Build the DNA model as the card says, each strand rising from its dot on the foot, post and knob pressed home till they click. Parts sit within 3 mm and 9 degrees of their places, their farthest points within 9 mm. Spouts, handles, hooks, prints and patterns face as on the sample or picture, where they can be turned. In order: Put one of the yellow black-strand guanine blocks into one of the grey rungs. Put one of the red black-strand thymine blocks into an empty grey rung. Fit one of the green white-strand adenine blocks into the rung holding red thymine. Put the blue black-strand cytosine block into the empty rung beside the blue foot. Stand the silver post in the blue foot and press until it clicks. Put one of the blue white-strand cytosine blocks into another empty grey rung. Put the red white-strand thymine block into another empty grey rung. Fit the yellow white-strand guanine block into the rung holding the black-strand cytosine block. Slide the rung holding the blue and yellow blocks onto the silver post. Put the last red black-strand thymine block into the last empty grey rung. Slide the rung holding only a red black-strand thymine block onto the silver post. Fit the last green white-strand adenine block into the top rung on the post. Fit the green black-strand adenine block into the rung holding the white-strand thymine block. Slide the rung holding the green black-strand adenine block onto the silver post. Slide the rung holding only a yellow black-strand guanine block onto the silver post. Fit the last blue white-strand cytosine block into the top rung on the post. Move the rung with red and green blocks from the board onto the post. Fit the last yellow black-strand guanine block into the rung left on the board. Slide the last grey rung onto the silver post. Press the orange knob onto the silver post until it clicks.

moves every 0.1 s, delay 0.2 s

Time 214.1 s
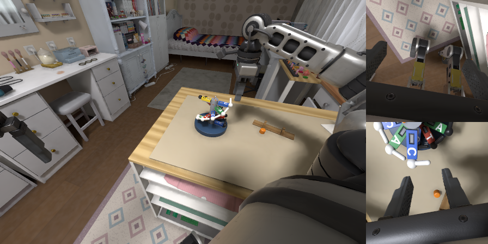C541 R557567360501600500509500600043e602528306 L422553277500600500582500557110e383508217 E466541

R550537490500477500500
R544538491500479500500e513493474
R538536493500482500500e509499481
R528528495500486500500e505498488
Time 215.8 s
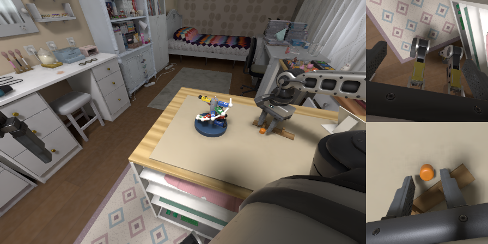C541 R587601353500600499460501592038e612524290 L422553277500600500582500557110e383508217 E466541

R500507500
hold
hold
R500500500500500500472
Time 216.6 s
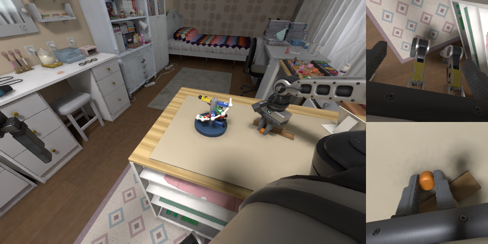C541 R587605353500600500460501592021e611524291 L422553277500600500582500557110e383508217 E466541

R500490500
R499479500
R493466502500499500500
R484457504
R473452506500498500500
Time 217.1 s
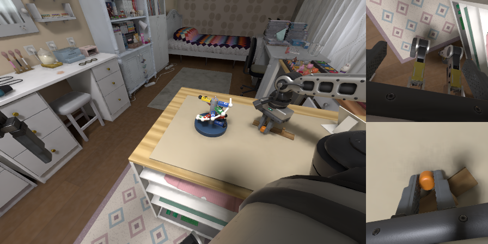C541 R587598353500600500460500592021e612523289 L422553277500600500582500557110e383508217 E466541

R464452508500497500500
R457455510500497500500
R452459511500497501500
R447465512500496501500
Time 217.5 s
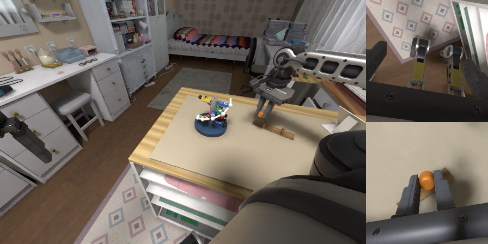C541 R574577357500600500457500590021e609525296 L422553277500600500582500557110e383508217 E466541

R444472513500496500500
R444480513500496500500
R448488512500496500500e464504535 Le500501500
R460494510
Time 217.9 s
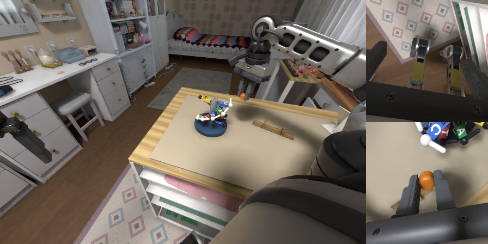C541 R551563362500600500452500588021e596530314 L422553277500600500582500557110e383508217 E466541

R473497507501498500500
R487500503
R496500501500500501500
R500500500
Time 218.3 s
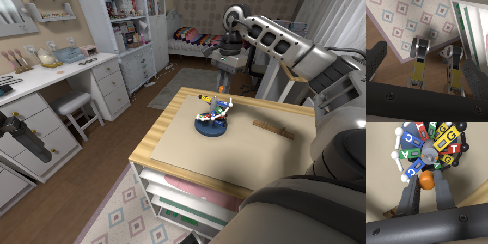C541 R535560366500600500448500586021e586530321 L422553277500600500582500557110e383508217 E466541

hold
R500501500
R496503498
R492506497500500499500
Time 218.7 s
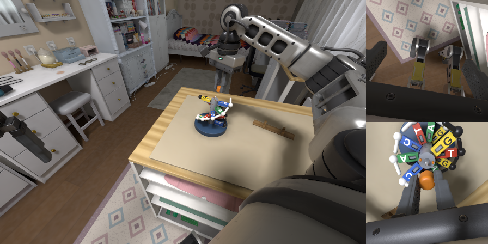C541 R535560366499600500449499586021e586530321 L422553277500600500582500557110e383508217 E466541

R493507497
R496507499
R498508500
R499509500
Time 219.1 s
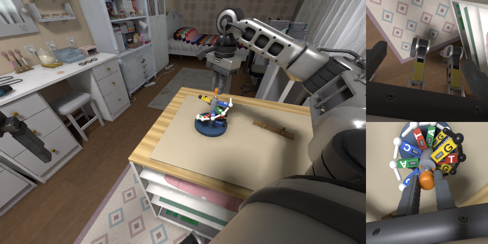C541 R532562365500600500449500586021e586530322 L422553277500600500582500557110e383508217 E466541

R500509500
R501508500
R500508500
R500508500
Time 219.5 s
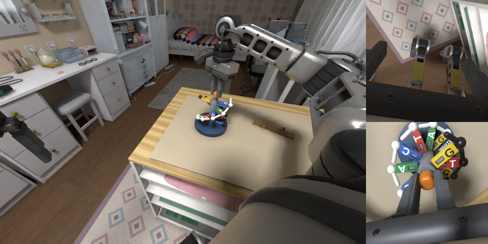C541 R532566365500600500449500586021e586531322 L422553277500600500582500557110e383508217 E466541

R501509500
R501511500
R501512500
hold
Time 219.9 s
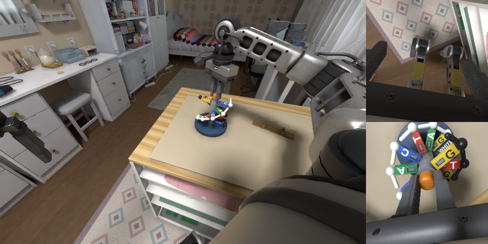C541 R532567365500600501449499586021e587532322 L422553277500600500582500557110e383508217 E466541

hold
R501508500
R501504500
R501501500
R501499500
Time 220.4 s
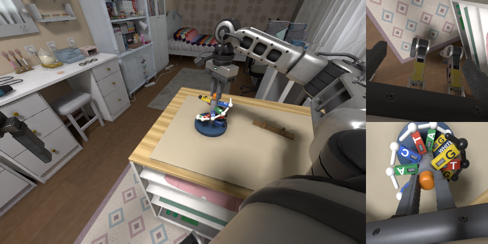C541 R532567365500600501449499586021e586531322 L422553277500600500582500557110e383508217 E466541

hold
hold
R500498500500500500517
hold
hold
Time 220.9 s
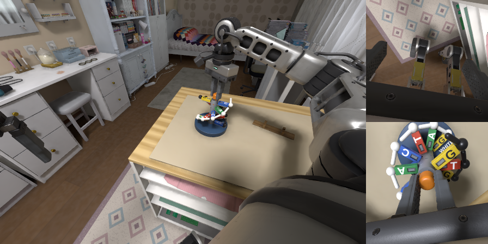C541 R532567365500600500449500586030e586531321 L422553277500600500582500557110e383508217 E466541

R500500500
R500496500
R500489500
R501482494
R502477482
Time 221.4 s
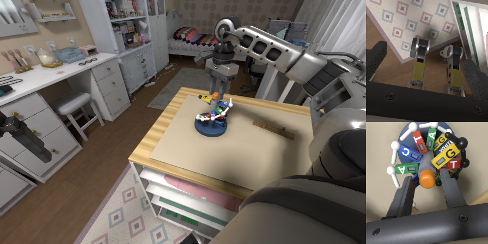C541 R532565365500600500449500586038e586531322 L422553277500600500582500557110e383508217 E466541

R503476468
R505479457
R506483454
R505485457
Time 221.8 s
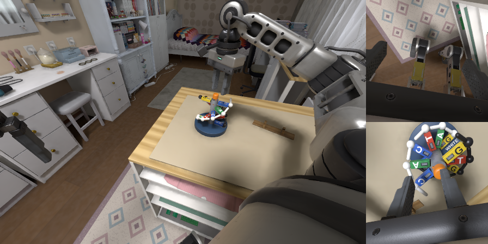C541 R533555354500600500449500586038e590529318 L422553277500600500582500557110e383508217 E466541

R504488465e511493489
R503492475e508493491
R501496485e505496494
R500499494e502499498
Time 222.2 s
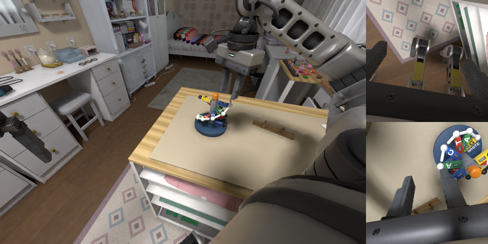C541 R535550338500600501449499586038e596527314 L422554277500600500582500557110e383509217 E466541

Re500499500
hold
hold
hold
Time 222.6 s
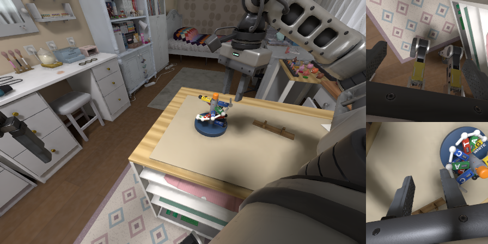C541 R535549335500600500449500586038e596526313 L422553277500600500582500557110e383508217 E466541

hold
hold
hold
hold
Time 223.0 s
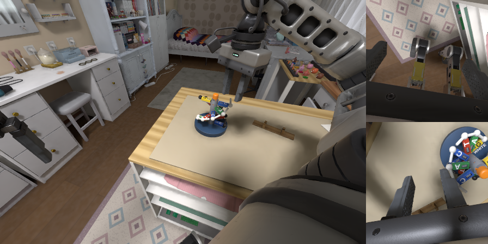C541 R535549335500600500449500586038e596526313 L422553277500600500582500557110e383508217 E466541

hold
hold
hold
hold
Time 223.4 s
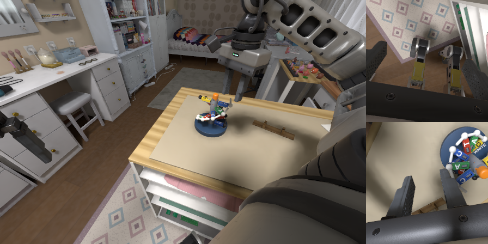C541 R535549335500600500449500586038e596526313 L422553277500600500582500557110e383508217 E466541

done
